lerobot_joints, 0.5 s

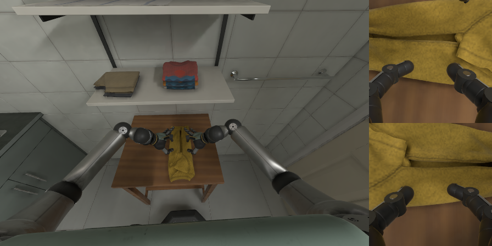R joints 26 28 -33 100 -72 -34 109, 525 -51 850, 25 51 -82, 95 2 30, 39, tips 0 -29 145, 23 100 131, 0 28 147, -23 103 129. L joints 28 31 -36 101 -69 -31 111, 530 55 856, 26 -52 -81, -95 0 -30, 39, tips 0 29 145, 23 -102 129, 0 -28 147, -23 -101 131. Torso joints 783. Base. Head -3 49. Camera 132 -4 1507, 66 -3 -75, -5 -100 0
{"right_j1.pos": 25.9, "right_j2.pos": 28.0, "right_j3.pos": -33.0, "right_j4.pos": 100.2, "right_j5.pos": -71.6, "right_j6.pos": -34.2, "right_j7.pos": 108.8, "right_grip.pos": 31, "right_thumb_x.pos": 0.0, "right_thumb_y.pos": -29.3, "right_thumb_z.pos": 144.9, "right_index_x.pos": 23.0, "right_index_y.pos": 100.2, "right_index_z.pos": 131.3, "right_middle_x.pos": 0.0, "right_middle_y.pos": 27.8, "right_middle_z.pos": 146.6, "right_ring_x.pos": -23.0, "right_ring_y.pos": 102.5, "right_ring_z.pos": 129.2, "left_j1.pos": 27.8, "left_j2.pos": 30.7, "left_j3.pos": -35.9, "left_j4.pos": 100.6, "left_j5.pos": -68.9, "left_j6.pos": -31.3, "left_j7.pos": 110.9, "left_grip.pos": 31, "left_thumb_x.pos": 0.0, "left_thumb_y.pos": 29.1, "left_thumb_z.pos": 145.2, "left_index_x.pos": 23.0, "left_index_y.pos": -102.3, "left_index_z.pos": 129.5, "left_middle_x.pos": 0.0, "left_middle_y.pos": -27.8, "left_middle_z.pos": 146.5, "left_ring_x.pos": -23.0, "left_ring_y.pos": -101.0, "left_ring_z.pos": 130.6, "t1.pos": 783.4, "forward.pos": 0.0, "left.pos": 0.0, "turn_left.pos": 0.0, "pan.pos": -3.0, "tilt.pos": 48.7}

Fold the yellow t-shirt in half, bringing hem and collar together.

{"right_j1.pos": 41.8, "right_j2.pos": 22.5, "right_j3.pos": -39.3, "right_j4.pos": 75.6, "right_j5.pos": -72.4, "right_j6.pos": -26.4, "right_j7.pos": 104.2, "right_grip.pos": 31, "right_thumb_x.pos": 0.0, "right_thumb_y.pos": -29.5, "right_thumb_z.pos": 144.8, "right_index_x.pos": 23.0, "right_index_y.pos": 103.2, "right_index_z.pos": 128.4, "right_middle_x.pos": 0.0, "right_middle_y.pos": 27.3, "right_middle_z.pos": 146.6, "right_ring_x.pos": -23.0, "right_ring_y.pos": 102.6, "right_ring_z.pos": 129.2, "left_j1.pos": 41.8, "left_j2.pos": 22.7, "left_j3.pos": -38.1, "left_j4.pos": 75.2, "left_j5.pos": -72.4, "left_j6.pos": -25.7, "left_j7.pos": 104.5, "left_grip.pos": 31, "left_thumb_x.pos": 0.0, "left_thumb_y.pos": 28.4, "left_thumb_z.pos": 145.2, "left_index_x.pos": 23.0, "left_index_y.pos": -102.5, "left_index_z.pos": 129.3, "left_middle_x.pos": 0.0, "left_middle_y.pos": -27.9, "left_middle_z.pos": 146.4, "left_ring_x.pos": -23.0, "left_ring_y.pos": -103.3, "left_ring_z.pos": 128.4, "t1.pos": 783.1, "forward.pos": 0.0, "left.pos": 0.2, "turn_left.pos": 0.0, "pan.pos": -3.0, "tilt.pos": 48.6}
